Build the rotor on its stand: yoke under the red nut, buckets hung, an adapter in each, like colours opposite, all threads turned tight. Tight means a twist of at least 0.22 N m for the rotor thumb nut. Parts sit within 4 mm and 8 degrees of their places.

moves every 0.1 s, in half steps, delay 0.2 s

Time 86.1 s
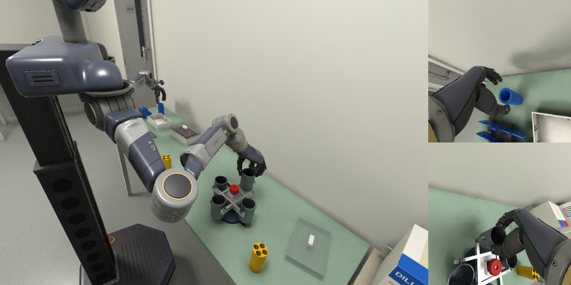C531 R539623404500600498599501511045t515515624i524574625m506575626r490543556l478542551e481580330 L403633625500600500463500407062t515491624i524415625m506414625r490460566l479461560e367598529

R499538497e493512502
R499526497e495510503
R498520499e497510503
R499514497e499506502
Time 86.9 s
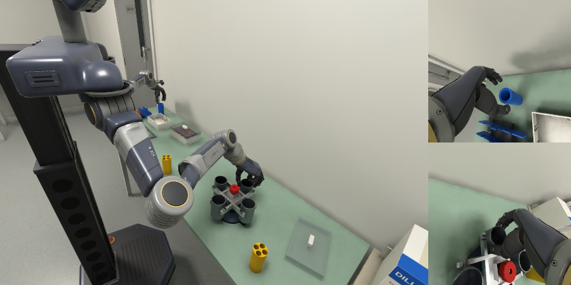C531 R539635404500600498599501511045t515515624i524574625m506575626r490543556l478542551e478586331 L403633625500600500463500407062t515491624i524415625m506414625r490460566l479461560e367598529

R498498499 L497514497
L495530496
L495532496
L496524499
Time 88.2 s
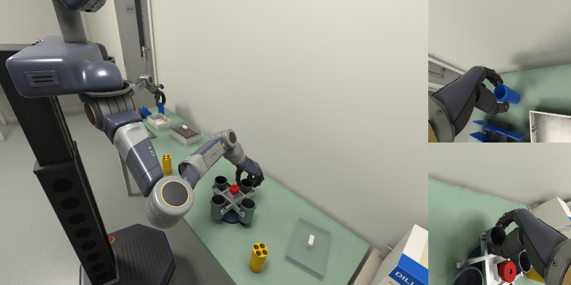C531 R539635404500600498599501511047t515514624i524575626m506576626r490543556l478542551e478586331 L402640625500600500463500407044t515482625i524424625m506423625r490460566l479461560e367600528

Rt500493500i500508500m500509500r500499502l500499501 Lt500496499i499503499m500503499r500500499
R499500497t500494500i500508500m500508499r500497503l500500503 Lt501483496i499509498m500508497r500500497l500500498
Rt500497500r500498506l500499503 Lt503470491i498512497m499512495
Rr500499504l501498506 Lt503469491i498514497m500513496r500500497l501500497
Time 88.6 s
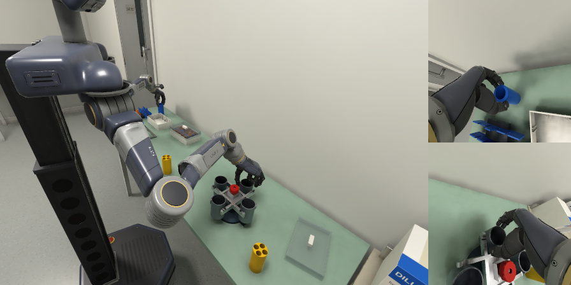C531 R539635404500600498599501510059t515509624i524582626m506583626r490542557l478541552e478586331 L402640625500600500463500407038t515482624i524428625m506428625r490460566l479461560e367600528

Lt503469490i498516496m500515495r500500497
Rr500500502l500500503 L499486497r500500497l501500498
R499498497l500500502 L499466497500504500500t502471491r500500497l500500498e492486510
Rr500500502 L500440500500508500500t502473492i498515496m500514495r500500497l500500498e489476515
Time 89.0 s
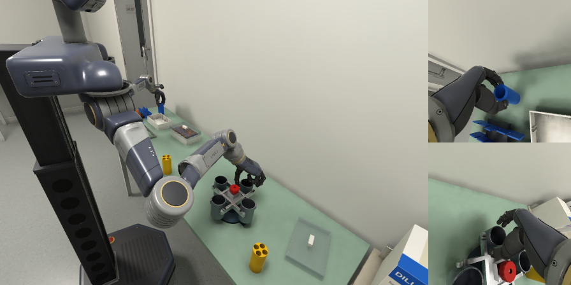C531 R539635404500600498599501510064t515507624i524586626m506586625r490540562l479539558e478586331 L402640625500600500463500407036t515479624i524428625m506428625r490460562l479461556e367600528

Rr500500502 L499418497500512500500t502474493i498514497m500513496l500500498e491470520
Rr500500502 L506406487500514500500t502476494i499513497r500499497l500499498e492472518
Rr500500502 L520404471500518500500t502477494m500512496l500499498e493476515
R499488497 L538420451500518500500t502478495i498512498m500511497l500499498e496488507
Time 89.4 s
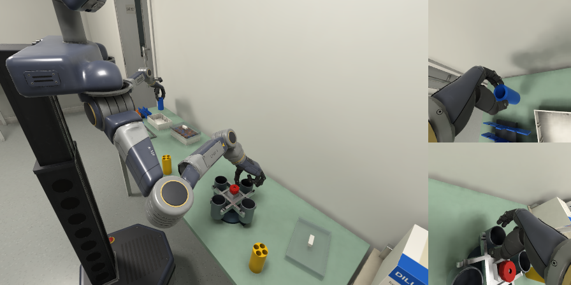C531 R539635404500600498599501510064t515507624i524586626m506586625r490540564l478539559e478586331 L402626624500600500457500410036t515479624i524428625m506428625r491460559l479460554e365596530

R499468497 L552444433500518500500t502479495i498511498r499499499
R504450487 L560468421500518500500l500499499
R514436471502498501500 L566484417498516499500t502480495m500510497r499498499
R524440447e488466468 L569494416498516499500
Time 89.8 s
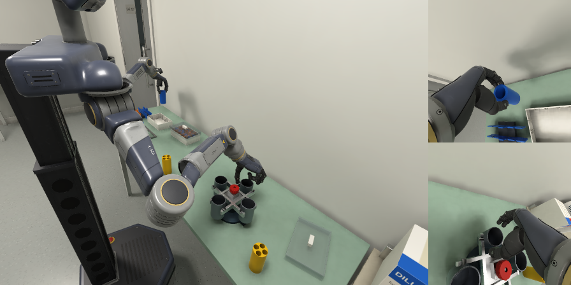C531 R539630404500600498599501511064t515507624i524586626m506586625r490540566l479539559e478585330 L412611613500600501445500417036t515480624i524429626m506428625r490459557l478459552e364594531

R537460422501498498500e475468462 L567496415500516500500t502479495
R545478405501498498500e466478463 L565494414500514500500t502478495
R546486402502498501500e465484467 L567492415498514499500m499511496
R545488403502498501500e472486476 L569494416498516499500
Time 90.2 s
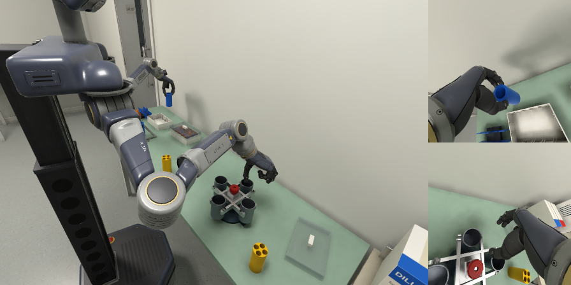C531 R546619391500600499599500512064t515507624i524586626m506586625r490540566l479539559e476578324 L427610595500600501435500424036t515480624i524429626m506428625r490457556l478458551e367601527

R547486406500498500500e479486480 L566496417498516499500
R543486409500498500500e486488487 L566494419498514499500m500510497
R542486415501498498500e491488490 L566494417500514500500
R532490431 L566494417500516500500t502477494
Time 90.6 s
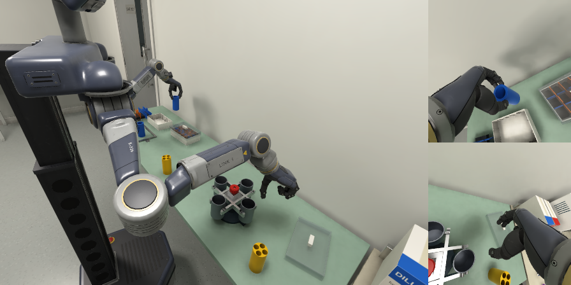C531 R557617369499600500599501514064t515507624i524586626m506586625r490540566l479539559e469574318 L442608576500600500427500432036t515480624i524429626m505428625r490457556l478458551e371605525

R521492450 L564494416498516499500i498512497e530498504
R512494470 L566494419498514499500e533496507
R504496489 L566494419500516500500e540496505
L564494418500516500500e545494505
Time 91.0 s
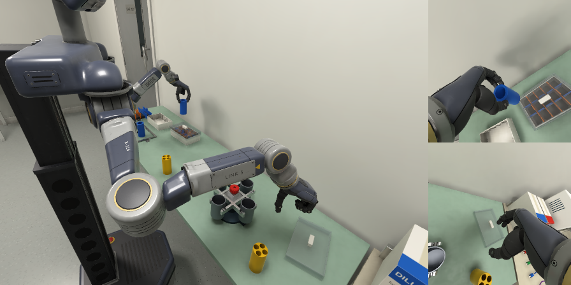C531 R563615356500600500599500514064t515507624i524586626m506586625r490540566l479539559e467572317 L457607557500600500420500441036t515480624i524429626m506428625r490457556l478458551e378605524

L564494418498514499500e547492505
L566494419499514497500e551490505
L566494419501516498500
L564494418500516500500
